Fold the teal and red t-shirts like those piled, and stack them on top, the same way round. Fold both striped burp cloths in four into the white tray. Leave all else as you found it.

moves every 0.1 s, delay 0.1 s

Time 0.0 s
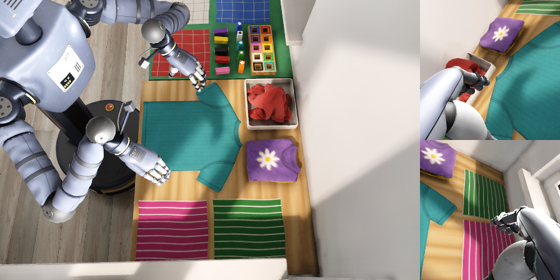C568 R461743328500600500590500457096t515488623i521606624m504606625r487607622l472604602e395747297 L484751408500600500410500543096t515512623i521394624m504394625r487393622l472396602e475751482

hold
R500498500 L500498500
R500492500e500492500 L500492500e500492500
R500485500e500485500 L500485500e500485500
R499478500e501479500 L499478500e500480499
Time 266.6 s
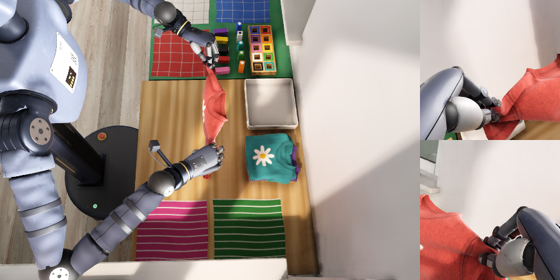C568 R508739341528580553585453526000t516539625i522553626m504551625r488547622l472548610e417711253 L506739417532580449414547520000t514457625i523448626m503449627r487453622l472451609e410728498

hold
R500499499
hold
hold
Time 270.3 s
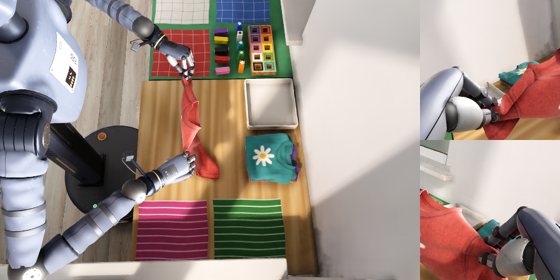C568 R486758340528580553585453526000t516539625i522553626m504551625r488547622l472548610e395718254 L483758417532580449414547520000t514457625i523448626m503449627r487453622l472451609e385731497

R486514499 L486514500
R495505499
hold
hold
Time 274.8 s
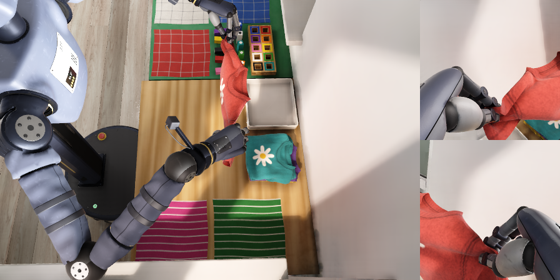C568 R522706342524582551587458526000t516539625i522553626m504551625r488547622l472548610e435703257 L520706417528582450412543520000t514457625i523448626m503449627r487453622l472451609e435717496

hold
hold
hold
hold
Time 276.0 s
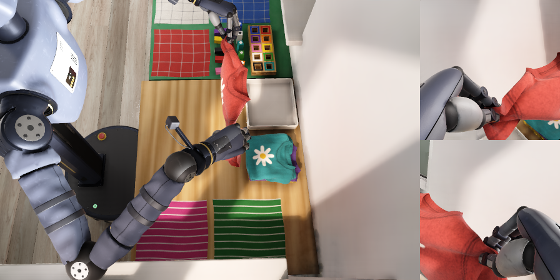C568 R522706342524582551587458526000t516539625i522553626m504551625r489564626l467566612e435703257 L520706417528582450412543520000t514457625i523448626m503449627r487453622l472451609e435717496

Rr500514502l500513499
Rr499514501l501513498
Rr499513500l502512497
Rr499512499l503509497
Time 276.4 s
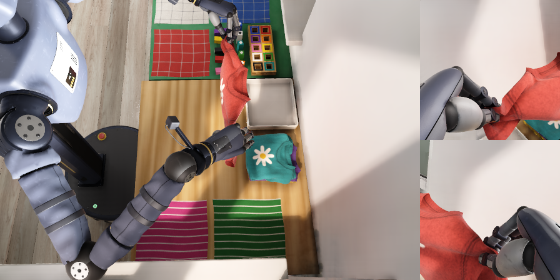C568 R522706342524582551587458526000t516539625i522553626m504551625r489583628l467583611e435703257 L520706417528582450412543520000t514457625i523448626m503449627r487453622l472451609e435717496

Rr500511498l504508497
Rr500510498l504507498
Rr499510497l503506498
Rr499510497l501507497
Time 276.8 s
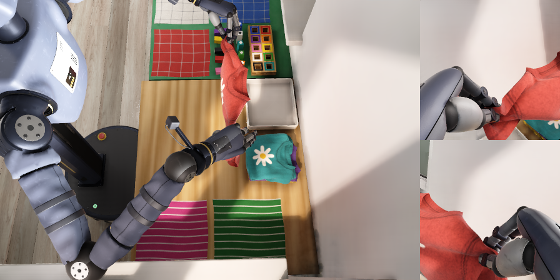C568 R522706342524582551587458526000t516539625i522553626m504551625r488597626l473590609e435703257 L520706417528582450412543520000t514457625i523448626m503449627r487453622l472451609e435717496

Rr499510497l499508497
Rr500510496
Rr500509496
Rl499506497
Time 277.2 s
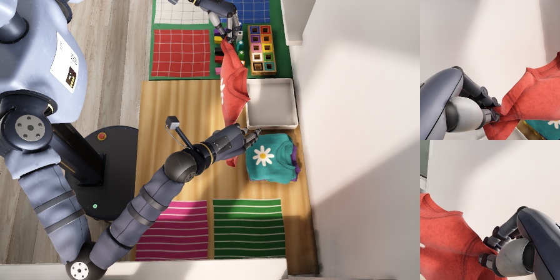C568 R522706342524582551587458526000t516539625i522553626m504551625r487610621l473597606e435703257 L520706417528582450412543520000t514457625i523448626m503449627r487453622l472451609e435717496

R498504502502499501500l499506497 L498498501500503500500
R493513508507498504500l499506497 L495493501500509500500
R490520513510497507500l498506496 L493489500500514499500
R488521515511497508500l499505497 L493488499499516499500
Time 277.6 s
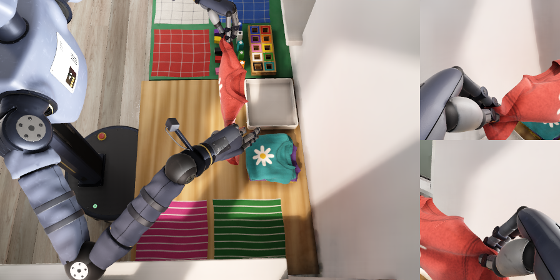C568 R520709344520580557588460525000t515539625i522553626m504551625r487614619l472604603e434705257 L518704417524582448414543528000t514457625i523448626m503449627r487453622l472451609e435715497

R489521515512497507500 L493487499499516499500
R489521515512497507500 L493488499499516499500
R489521515511496507500 L492488499499516499500
R488520516511496507500 L492489498499516499500
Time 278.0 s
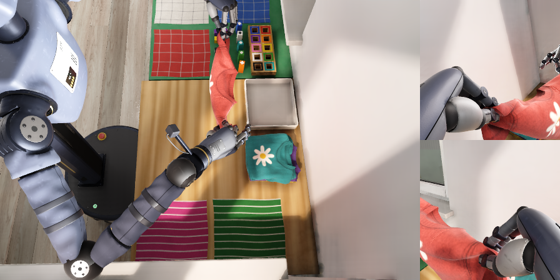C568 R515718351509570571591466523000t515539625i522553626m504551625r487614619l471608600e431710258 L515699417512581443424545547000t514457625i523448626m503449627r487453622l472451609e436712498

R489520516512497508500 L492489498499515499500
R489519516512497508500 L492489497499515499500
R489518516511497507500 L492489497499516499500
R489517516511497507500 L491490497499516499500
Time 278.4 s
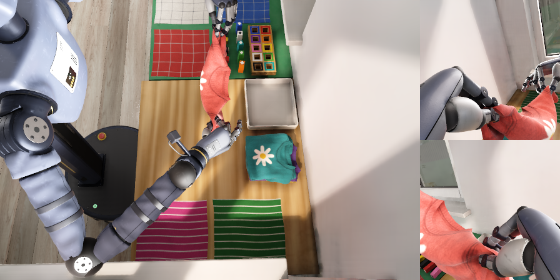C568 R510726359497557582593472523000t515539625i522552626m504551625r487614619l471608600e429716260 L511694416500580440437546562000t514457625i523449626m503449627r487453622l472451609e440711496

R490517517512496507500 L491490498499516499500
R490516517512496507500 L492490498499516499500
R490516517511497507500 L492491497499516499500
R489515517511497507500 L492491496499515499500
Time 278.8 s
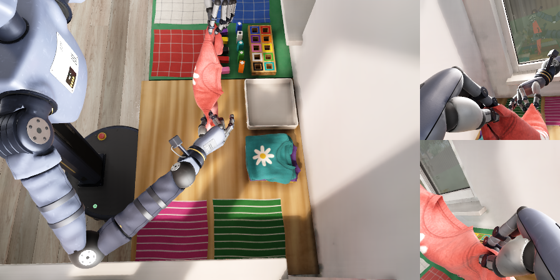C568 R505733366488542590595478523000t515539625i522552626m504551625r487614619l471608600e427725265 L507690415487579440454548575000t514457625i523449626m502448627r487453622l472451609e446710492

R489515518511497508500 L491491496499515500500
R490514518511497508500 L491491496499515500500
R490514518512497507500 L491492496499515500500
R490514518512496507500 L491492496499515500500
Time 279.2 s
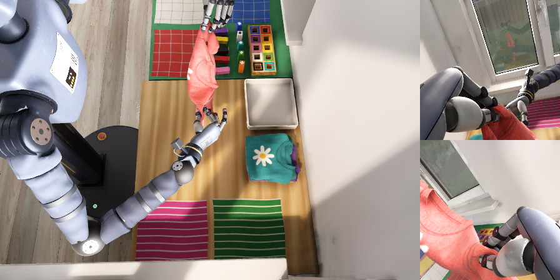C568 R500738374480525595596485525000t515539625i522552626m504551625r487614619l471608600e423735274 L503686413475578443472550582000t514457625i523449626m502448627r487453622l472451609e452708486

R490513518511496507500 L491492495499515500500
R490513519511497507500 L491492495499515499500
R490512519511497507500 L491492495498515499500
R490512519511497507500 L490492495498515500500
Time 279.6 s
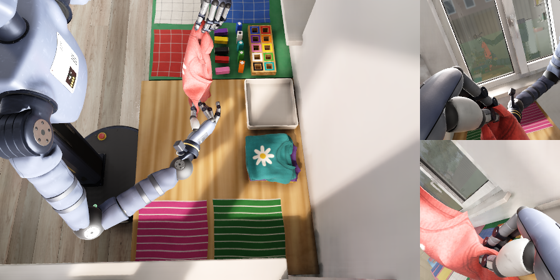C568 R495744382473505596596491528000t515539625i522552626m504551625r487614619l471608600e419744285 L498683411463578449492552585000t514457625i523449626m502448627r487453622l472451609e458706480

R490511519511497507500 L490493494499516500500t506463482
R490511520511497508500 L490493494499516499500
R491511520511496508500e495510525 L490493493499515500500
R490510520512496507500e495509525 L489493493499515500500
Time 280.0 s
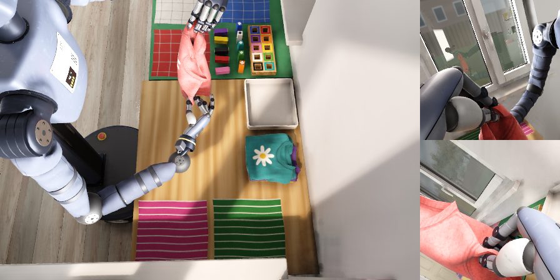C568 R491747390469486594595497531000t515539625i522552626m504551625r487614619l471608600e415751297 L494680409453577457512554584000t513456625i523448626m502448627r487453622l472451609e463703473

R492507516509497505500 L491494495499512500500
R496504508504499503500 L496497498499506500500
R499501502 L499499500500502500500
hold
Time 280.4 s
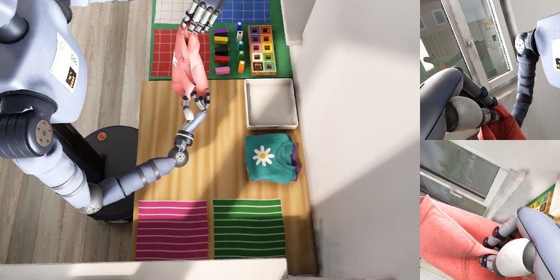C568 R488750395467474591594500534000t515539625i522552626m504551625r487614619l471608600e413754305 L491678407447576463523555581000t513456625i523448626m502448627r487453622l472451609e466701468

hold
hold
hold
hold
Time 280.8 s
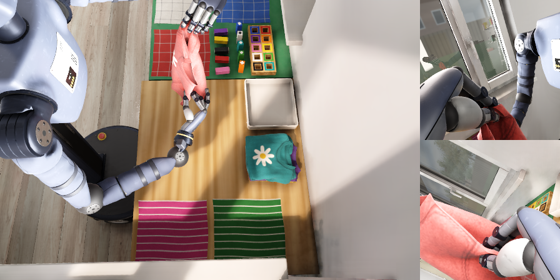C568 R488750395467474591594500534000t515539625i522552626m504551625r487614619l471608600e413754305 L491678407447576464523554581000t513456625i523448626m502448627r487453622l472451609e466701468

hold
hold
hold
hold
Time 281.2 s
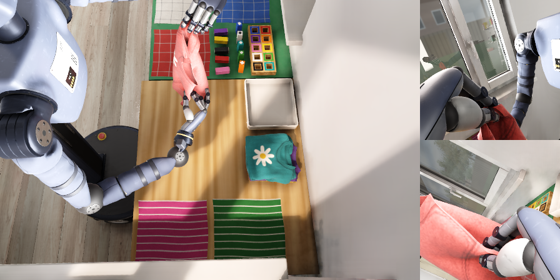C568 R488750395467475591594500534000t515539625i522552626m504551625r487614619l471608600e413754305 L491678407447576464523554581000t513456625i523448626m502448627r487453622l472451609e466701468

hold
hold
Rt504531486i497481492m500495497r499496502l499496502
Rt500494499i499506498m499510500r500448503l502460510
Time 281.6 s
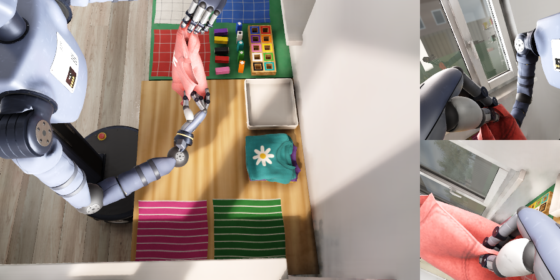C568 R488750395467475591594500534000t515539625i522552626m504552625r487614619l471608600e413754304 L491678407447576464523554581000t513456625i523448626m502448627r487453622l472451609e466701468

Rt501484498i498521497m499520499r500463503l503465508
Rt501477498i497526497m500520499r501476498l501484503
Rt501483499i499520499m500518499r501497497l501499500
Rt500495500i501504501m500512499r501496498
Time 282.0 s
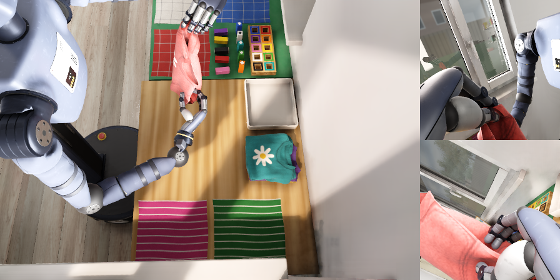C568 R488750395467475591594500534035t515522623i520574624m504571624r487575623l472576609e413754304 L491678407447576464523554581000t513456625i523448626m502448627r487453622l472451609e466701468

Rt500502501i501501502m500504501r501495499l501496500
Rt500513499i501495501m500495501
Rt501523495i500490499m500490500r500498500
Rt502527492i500486497m500489498r500499500l500498500
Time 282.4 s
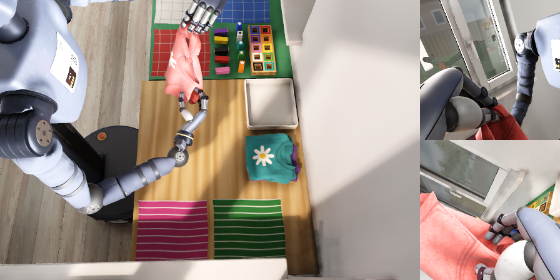C568 R488750395467475591594500534032t515527623i521573625m504574625r488570621l473573609e413754304 L491678407447576464523554581000t513456625i523448626m502448627r487453622l472451609e466701468

Rt500495502i500500501m500500501l500499500
Rt499495503i500499501m500500501r500496501l500496500
R500500499t500499501i500497500m500498500r500495501l500495500
Rt500504499i500496499r500495500l500495500
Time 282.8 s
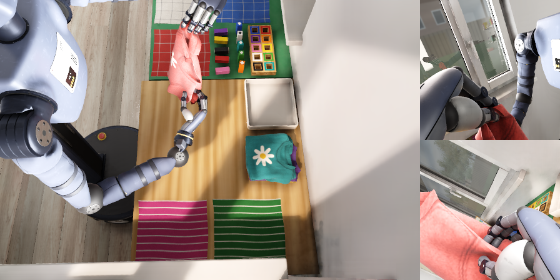C568 R488750395467475591594500534018t516534623i521567625m504570625r487568622l473570609e413754304 L491678407447576464523554581000t513456625i523448626m502448627r487453622l472451609e466701468

R500501499t500500501i500499500r500496499
R500501499t499496502i500501501m500500501l500498500
R500500499t499496502i500502501l500498500
R501500498i500501500r500497500l500498500
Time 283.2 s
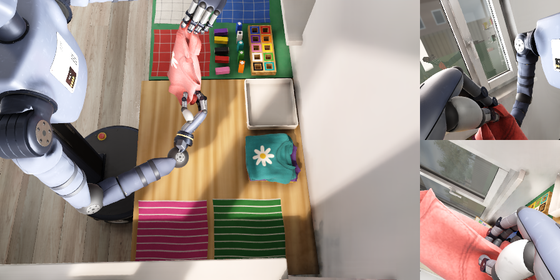C568 R488750395467475591594500534015t516535623i521565625m504567625r487564621l473566609e413754304 L491678407447576464523554581000t513456625i523448626m502448627r487453622l472451609e466701468

R501501497m500499500l500498500
R502501495t500499500l500498500
R502502493t500499500r501498500
R502502492t500498500m500501500
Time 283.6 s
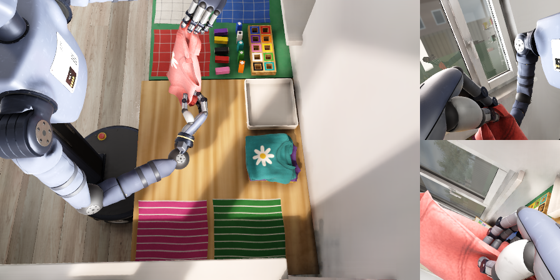C568 R489750393467474591594500534017t515533624i521565625m504566625r487562622l472563609e413754304 L491678407447576464523554581000t513456625i523448626m502448627r487453622l472451609e466701468

R502502492
R502502494
hold
R501500499
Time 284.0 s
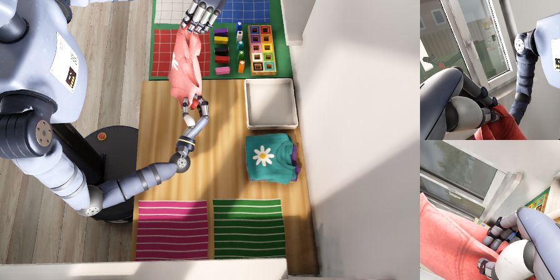C568 R490751390467474591594500534019t515531624i521565625m504566625r488562622l473563609e413753303 L491678407447576464523554581000t513456625i523448626m502448627r487453622l472451609e466701468

Ri500500501
hold
hold
hold
hold
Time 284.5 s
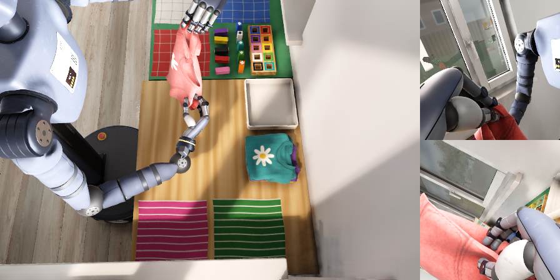C568 R490751390467474591594500534019t515531624i521565626m504566625r488562622l473563609e413753303 L491678407447576464523554581000t513456625i523448626m502448627r487453622l472451609e466701468

hold
hold
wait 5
R502501499t500496501i500503500m500503501r500503500l500504500
R503501498t500488501i500510500m499510501r500510500l499513501
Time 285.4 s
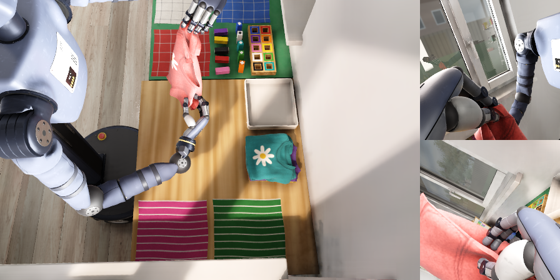C568 R490751390467475591594500534019t515531624i521565626m504566625r488562622l473563609e413753303 L491678407447576464523554581000t513456625i523448626m502448627r487453622l472451609e466701468

R503500498t500482501i500515500m499515501r500515500l499518500
R503501498t500484500i500513500m500513500l500515500
R504501497m500509499r500514499l501510499
R504501495m500506499r500512499
